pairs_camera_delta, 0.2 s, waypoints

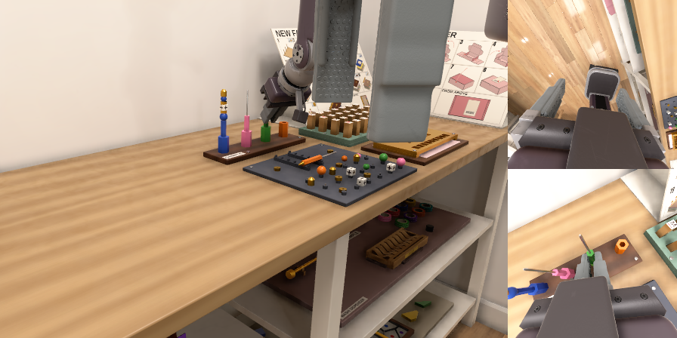R 36 -126 1065, -35 45 82, 88 -14 45, 11. L 65 -43 274, -2 94 33, -15 -33 93, 94. Base. Camera 303, 3 -94 -33

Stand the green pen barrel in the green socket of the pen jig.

R: position x=-1 y=+11 z=+4 rotation rx=+0.0 ry=-0.1 rz=+0.0 grip=-3 | L: rotation rx=+0.0 ry=+0.0 rz=+0.1 | base forward=+0 left=+0 turn_left=+0.0
